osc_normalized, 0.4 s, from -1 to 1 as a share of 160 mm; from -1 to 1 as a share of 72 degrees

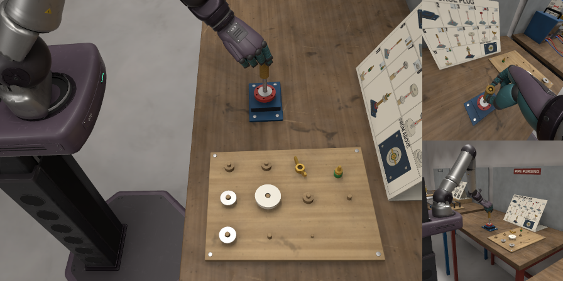R 527 182 1014, 30 24 -92, 61 -79 -1, 9, tips 15 31 124, 16 64 125, 7 45 63, -10 42 56, -22 42 51. Base. Camera 519 -558 1689, -13 59 -80, 99 5 -13

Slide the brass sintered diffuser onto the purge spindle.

[-0.004, 0.002, -0.247, 0.000, 0.000, 0.000, 1.00, 0.000, 0.000, 0.000, 0.000, 0.000, 0.000, 0.000, 0.000, 0.000, 0.000, 0.000, 0.000, 0.000, 0.000, 0.000, 0.000, 0.000, 0.000]
